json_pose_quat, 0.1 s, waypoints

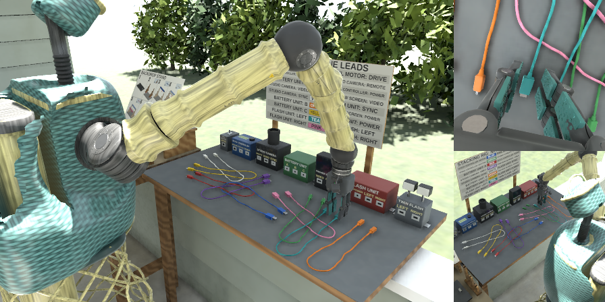R 713 -519 38, 0 0 -100, 0 100 0, 32. Base. Camera -338 -1051 739, 64 67 -38, 71 -70 -2
{"arm": {"position": [0.713, -0.519, 0.038], "rotation": [0.001, 0.002, -1.000, 0.001], "gripper": 0.032}, "base": [0.000, 0.000, 0.000]}

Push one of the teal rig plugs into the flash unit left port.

{"arm": {"position": [0.712, -0.518, 0.028]}}
